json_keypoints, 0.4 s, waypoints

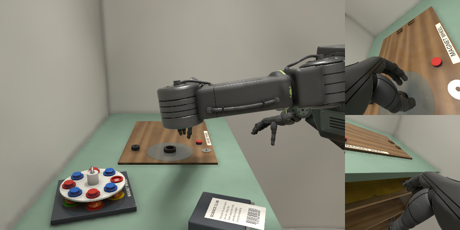R 431 -147 13, 20 29 -93, 98 -5 20, 81, tips 13 -10 103, 18 89 104, 3 90 105, -11 90 102, -24 88 86. L 539 185 77, -1 0 -100, -97 25 1, 34, tips 13 -16 105, 20 -63 106, 5 -63 105, -8 -34 56, -18 -33 50. Base. Camera -196 848 430, 74 -61 -27, -64 -77 -1
{"right": {"points": [406.0, -181.3, 125.5, 381.3, -143.9, 3.4, 479.7, -149.2, 23.2], "thumb": [12.5, -10.4, 103.3], "index": [17.7, 89.0, 104.3], "middle": [3.3, 89.6, 105.3], "ring": [-10.5, 89.9, 102.2], "little": [-23.7, 87.9, 85.8]}, "left": {"points": [539.6, 184.9, 197.4, 512.8, 192.0, 77.6, 564.7, 178.4, 77.3], "thumb": [12.9, -16.3, 104.6], "index": [19.7, -62.5, 105.6], "middle": [5.1, -62.6, 105.5], "ring": [-8.0, -33.6, 55.5], "little": [-17.9, -32.8, 49.8]}, "base": [0.0, 0.0, 0.000]}

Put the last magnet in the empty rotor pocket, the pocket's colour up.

{"right": {"points": [406.0, -181.9, 125.2, 381.4, -144.4, 3.1, 479.8, -149.7, 23.1]}, "left": {"points": [560.7, 93.4, 173.1, 536.2, 104.8, 53.1, 584.9, 82.6, 53.0], "thumb": [13.0, -16.0, 104.6], "index": [19.8, -62.6, 105.9], "middle": [5.1, -62.9, 105.9], "ring": [-8.0, -33.6, 55.6], "little": [-17.8, -32.8, 49.8]}, "base": [0.1, -0.1, 0.000]}
